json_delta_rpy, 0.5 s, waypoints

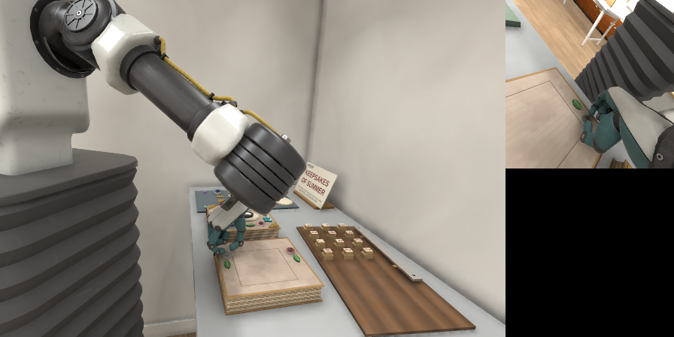R 172 -342 49, 0 0 -100, -79 61 0, 4, tips 18 32 107, 18 59 108, 6 43 74, -10 40 66, -21 39 59. Base. Camera -375 -548 398, 94 26 -23, 28 -96 5

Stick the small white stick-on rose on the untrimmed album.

{"arm": {"grip": 0.00, "thumb": {"thumb_x": 0.0, "thumb_y": 6.0, "thumb_z": -0.9}, "index": {"index_x": 0.8, "index_y": -7.9, "index_z": -0.5}, "middle": {"middle_x": -0.1, "middle_y": 0.6, "middle_z": -0.4}, "ring": {"ring_x": 0.0, "ring_y": 0.0, "ring_z": 0.1}, "little": {"little_x": 0.2, "little_y": 0.0, "little_z": 0.1}}, "base": {"forward": -0.1, "left": 0.0, "turn_left": 0.0}}
